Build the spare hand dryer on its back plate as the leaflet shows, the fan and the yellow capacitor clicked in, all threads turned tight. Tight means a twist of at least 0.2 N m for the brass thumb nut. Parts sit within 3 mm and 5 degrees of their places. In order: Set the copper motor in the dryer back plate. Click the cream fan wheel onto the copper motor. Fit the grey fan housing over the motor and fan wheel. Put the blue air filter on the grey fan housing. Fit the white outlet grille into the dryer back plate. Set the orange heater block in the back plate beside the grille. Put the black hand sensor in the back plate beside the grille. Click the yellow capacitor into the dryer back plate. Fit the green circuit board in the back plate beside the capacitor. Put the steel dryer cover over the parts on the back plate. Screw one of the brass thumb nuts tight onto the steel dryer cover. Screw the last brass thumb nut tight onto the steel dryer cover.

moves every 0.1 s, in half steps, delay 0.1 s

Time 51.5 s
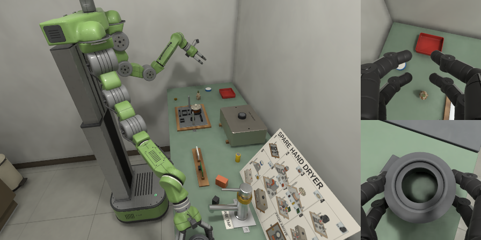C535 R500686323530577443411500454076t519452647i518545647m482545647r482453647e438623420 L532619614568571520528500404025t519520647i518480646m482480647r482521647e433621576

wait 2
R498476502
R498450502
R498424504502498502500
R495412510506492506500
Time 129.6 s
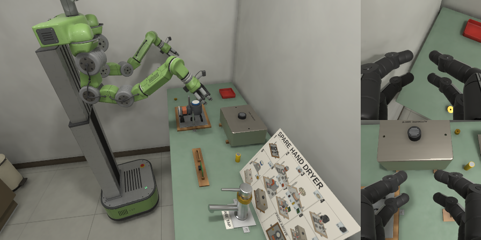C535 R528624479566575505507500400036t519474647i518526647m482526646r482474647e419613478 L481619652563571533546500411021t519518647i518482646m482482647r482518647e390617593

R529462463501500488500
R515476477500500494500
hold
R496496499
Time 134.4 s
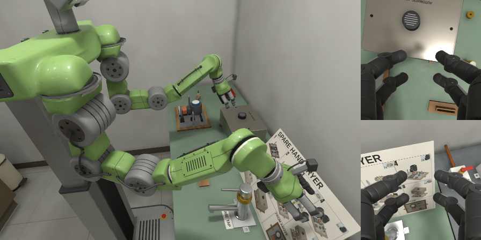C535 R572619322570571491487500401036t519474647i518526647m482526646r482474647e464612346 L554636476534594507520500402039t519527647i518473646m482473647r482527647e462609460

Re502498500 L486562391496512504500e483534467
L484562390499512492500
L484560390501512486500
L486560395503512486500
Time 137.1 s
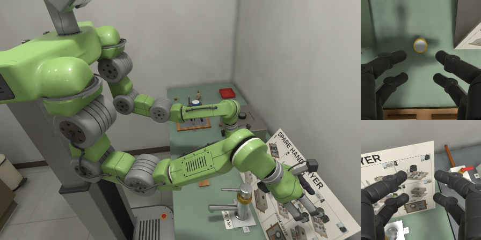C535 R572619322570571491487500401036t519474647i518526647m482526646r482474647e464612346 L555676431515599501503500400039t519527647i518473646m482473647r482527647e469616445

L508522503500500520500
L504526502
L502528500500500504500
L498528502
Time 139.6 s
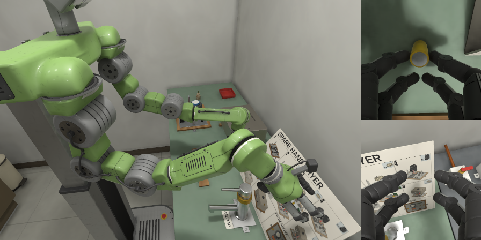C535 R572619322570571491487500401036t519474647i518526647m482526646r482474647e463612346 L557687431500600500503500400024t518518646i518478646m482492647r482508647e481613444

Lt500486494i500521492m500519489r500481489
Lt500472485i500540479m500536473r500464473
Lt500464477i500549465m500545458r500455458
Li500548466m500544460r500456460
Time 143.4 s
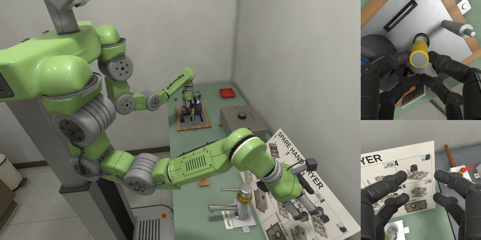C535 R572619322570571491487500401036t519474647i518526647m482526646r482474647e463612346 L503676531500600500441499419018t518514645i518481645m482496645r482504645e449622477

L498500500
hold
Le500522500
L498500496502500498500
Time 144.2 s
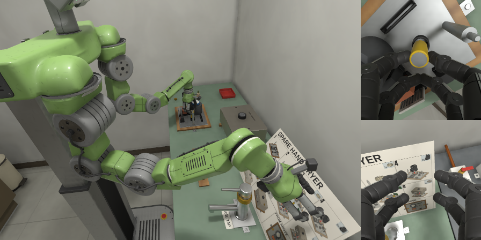C535 R572619322570571491487500401036t519474647i518526647m482526646r482474647e463612346 L502678531501600501442502419018t518514645i518481645m482496645r482504645e448625476

L498514500
L498514500
L498512500
L498510500
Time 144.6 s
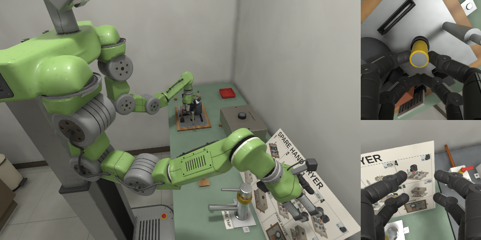C535 R572619322570571491487500401036t519474647i518526647m482526646r482474647e463612346 L502681530501600501442502419018t518514645i518481645m482496645r482504645e447626475

L498510498
Le498514498
Lt500467479i500549465
L498502500500500500500
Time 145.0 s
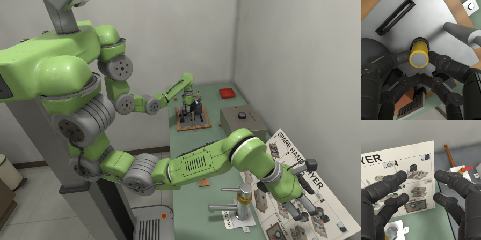C535 R572619322570571491487500401036t519474647i518526647m482526646r482474647e463612346 L503682530502600501442502419018t518514645i518481645m482496645r482504645e447627475

hold
hold
L496506498
L496512498
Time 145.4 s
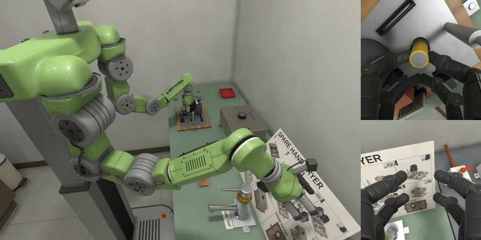C535 R572619322570571491487500401036t519474647i518526647m482526646r482474647e463612346 L503682531502600501442502419018t518514645i518481645m482496645r482504645e447627475

L494516496
L494518496
L494522496
L492524495
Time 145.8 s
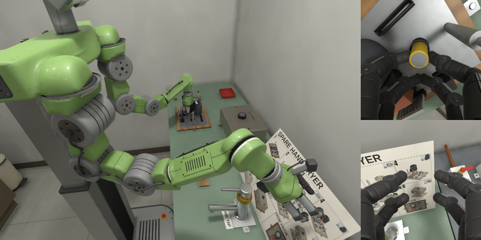C535 R572619322570571491487500401036t519474647i518526647m482526646r482474647e463612346 L502683530503600502442503419018t518514645i518481645m482496645r482504645e447628475

L492524493
L490526493
Lt500467479i500549467
hold
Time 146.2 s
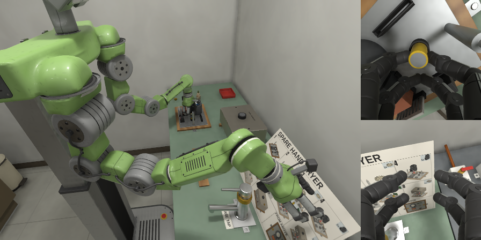C535 R572619322570571491487500401036t519474647i518526647m482526646r482474647e463612346 L502684530504600502442504419017t518513644i518480645m482496645r482504645e446629474

hold
L492520495
L494514496
L496508498
L496502498
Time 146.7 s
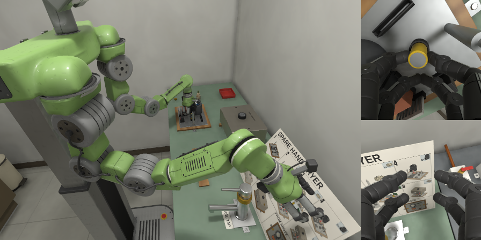C535 R572619322570571491487500401036t519474647i518526647m482526646r482474647e464612346 L502684530503600502442503419017t518513644i518480645m482496645r482504645e446628475

L496498500
L498494500
hold
L498494500
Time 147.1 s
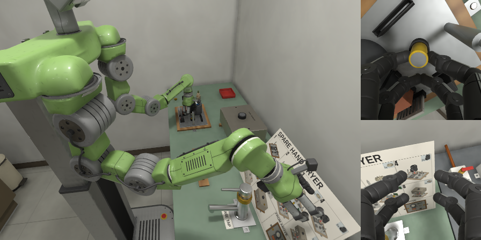C535 R572619323570571491487500401036t519474647i518526647m482526646r482474647e463612346 L502684530502600501442502419018t518513644i518480645m482496645r482504645e447628475

hold
hold
L498498498
hold
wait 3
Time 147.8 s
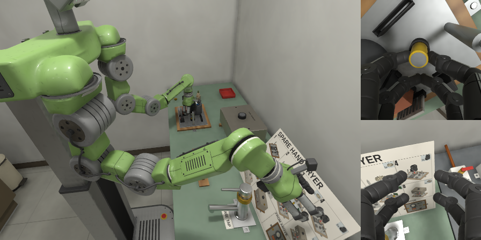C535 R572619323570571491487500401036t519474647i518526647m482526646r482474647e463612346 L502684530502600501442502419018t519514644i518480645m482496645r482504645e447628475

hold
Lm500542461r500457461
Lr500458461
Lt500475487i500538480m500532476r500468476
Lt500492497i500512496m500508495r500491495
Lt500501500i500500501m500496500r500503500
Lt500501500i500499500m500495500r500505500
Lt500501499i500499499m500495500r500505500
Lt500502499i500499499
Lt500507500i500495500m500492501r500508501
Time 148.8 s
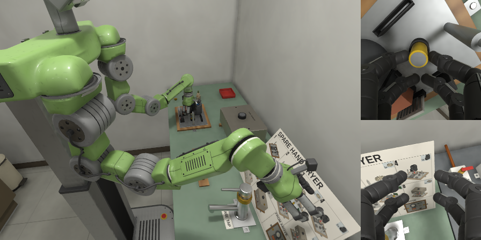C535 R572619322570571491487500401036t519474647i518526647m482526646r482474647e463612346 L502684530502600501442502419023t519516645i518477646m482491644r482509645e447628475

Lt500510502i500490501m500484502r500516502
Li500492501
Lt500503502i500497501m500490501r500510501
Li500502500
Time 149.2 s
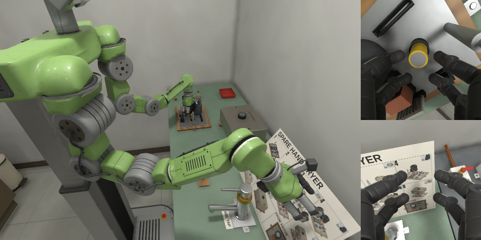C535 R572619322570571491487500401036t519474647i518526647m482526646r482474647e463612346 L502684530502600501442502419040t519525646i518469646m482477646r482522647e447628475

Li500504500r500502500
Li500505500
Li500503500
L498496500m500501500r500499500
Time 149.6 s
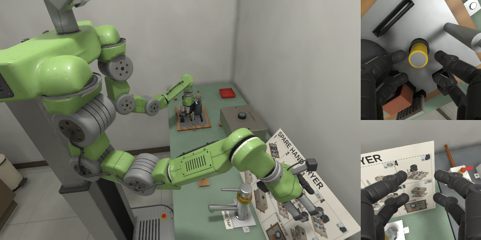C535 R572619322570571491487500401036t519474647i518526647m482526646r482474647e463612346 L502684530502600501442502419037t519526647i518473647m482473646r482527647e447628475

L498488500
L498478500
L498468500
L498462500
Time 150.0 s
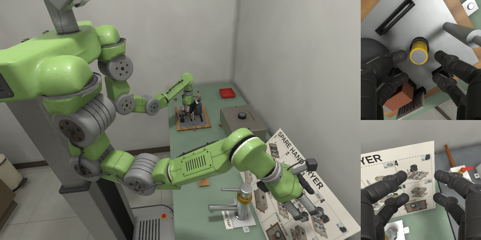C535 R572619322570571491487500401036t519474647i518526647m482526646r482474647e463612346 L502680530502600501442502419036t519526647i518474647m482474646r482526647e447626475

L498462500
L498466498
L498480498
L498492500
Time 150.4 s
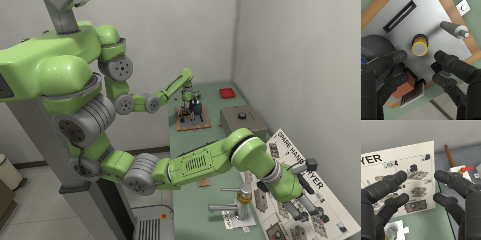C535 R572619322570571491487500401036t519474647i518526647m482526646r482474647e463612346 L502673530502600501442502419036t519526647i518474647m482474646r482526647e447624475

hold
L498498500
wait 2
L498498498
L498500496
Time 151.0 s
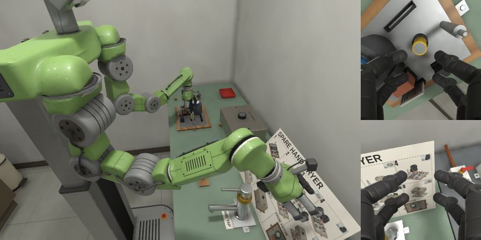C535 R572619322570571491487500401036t519474647i518526647m482526646r482474647e463612346 L502673530502600501442502419036t519526647i518474647m482474646r482526647e448624476

hold
hold
R496500502i500499500r500501500 L498494498
R493502517498496504500t500501500i500498500m500499500r500502500 L504480496500498498500
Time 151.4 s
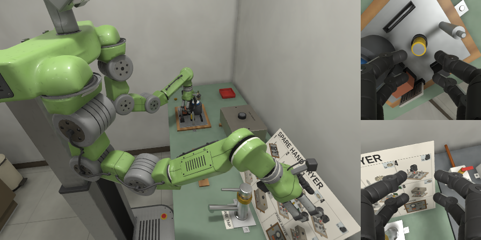C535 R572619322570571491487500401036t519474647i518526647m482526646r482474647e463612346 L502673530502600501442502419036t519526647i518474647m482474646r482526647e447624475

R487504539495492510500t500511497i500484495m500485495r500516495 L513464493502494494500
R482506557494486520500t500502500i500498500m500498500r500502500 L529452486505490488500
R479510569494480530500t500507498i500489497m500489497r500511497 L544448477505484484500
R476512578491472537500t500497501i500505502m500504502r500495502 L558440472506474478500
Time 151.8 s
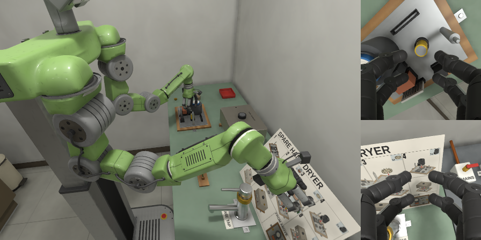C535 R570620330565576492493496400021t519481645i518517645m482518644r482483645e463610348 L506667529506600503445506417036t519526647i518474647m482474646r482526647e448622475

R471516584491466543500t500498501 L569430467508466475500
R465518586491462543500i500506502 L573426466506460476500
R461522587489456539500 L575424464500458480500
R455528591488448531500 L577422464494456479500
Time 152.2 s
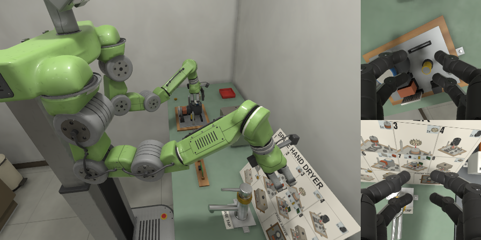C535 R563624347542591499518490402027t519478646i518521646m482521646r482479646e469602352 L520653522520597511467517407036t519526647i518474647m482474646r482526647e450618472

R447532590488444523500 L577422466490456475500
R441536588489442513500 L571426467489460465500
R435540585491440507500 L563432467489464457500
R432544579492438505500 L556436470492470451500
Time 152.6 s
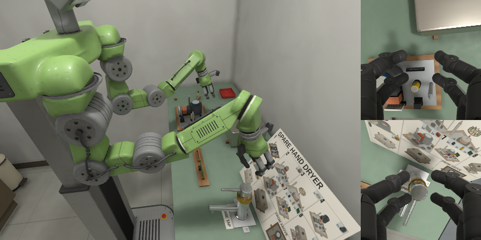C535 R553631366525597502555487418028t519478646i518522647m482522646r482478646e466601358 L537638515533593514501514401036t519526647i518474647m482474646r482526647e456612471

R428546575492438503500 L552442472494476451500
R424550570498438504500 L550450474495482458500
R423554566504438504500 L546456476497486464500
R423556564513440507500 L540460481498490474500
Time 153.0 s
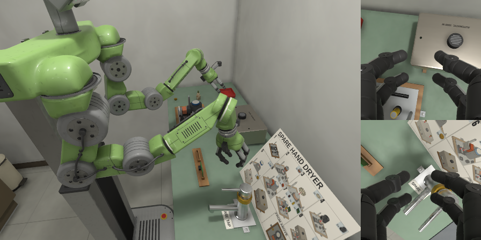C535 R536642384520598508588485456028t519478646i518522647m482522646r482478646e453610360 L551624509561577518524504403036t519526647i518474647m482474646r482526647e454615467

R423556564521444510500 L529470484497492484500
R423556562525448512500 L515482491499496492500
R427554557527456512500
R440554545523466512500
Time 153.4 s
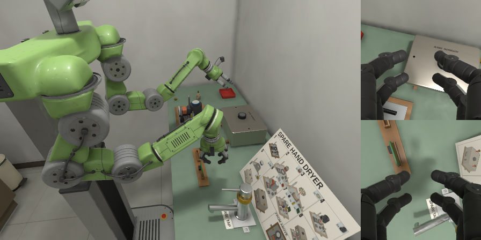C535 R520654398507596527600495492028t519478646i518522647m482522646r482478646e444615358 L557619507568571521529500404036t519526647i518474647m482474646r482526647e455615467

R455554535517474509500
R474550520512484505500
R489542507
R498524500
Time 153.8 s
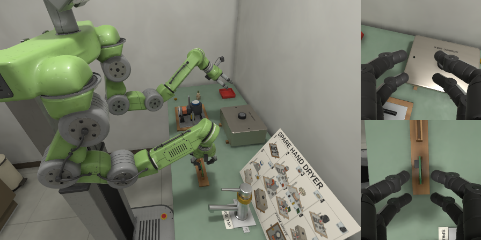C535 R512663405497593537600500508028t519478646i518522647m482522646r482478646e442618357 L557619507568571521529500404036t519526647i518474647m482474646r482526647e455615467

hold
R498500498
hold
hold
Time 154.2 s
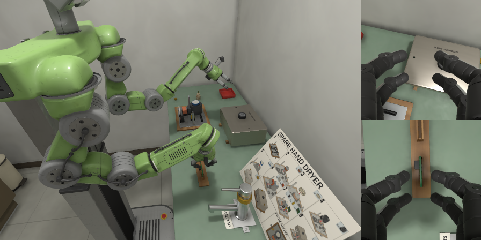C535 R512667405497593538600500508028t519478646i518522647m482522646r482478646e441619357 L557619507568571521529500404036t519526647i518474647m482474646r482526647e454615467

Re514552505 Le508512505
hold
R498500498
hold
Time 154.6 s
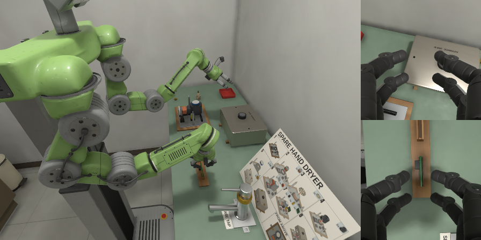C535 R512667405497593538600500508028t519478646i518522647m482522646r482478646e441619357 L557619507568571521529500404036t519526647i518474647m482474646r482526647e455616467

hold
hold
R497506510490500499500
R496514520478500498500
R496520524472498498500
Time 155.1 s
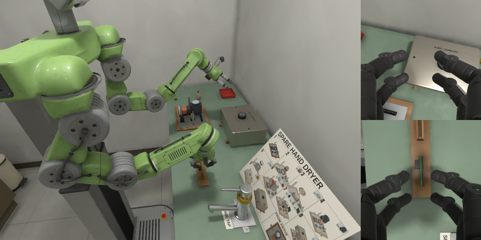C535 R512668406497594533600500508028t519478646i518522647m482522646r482478646e443619358 L556619507568571521529500404036t519526647i518474647m482474646r482526647e455616467

R496520522470498498500
R496518520472500496500
R497516516474500496500
R497520510476500498500
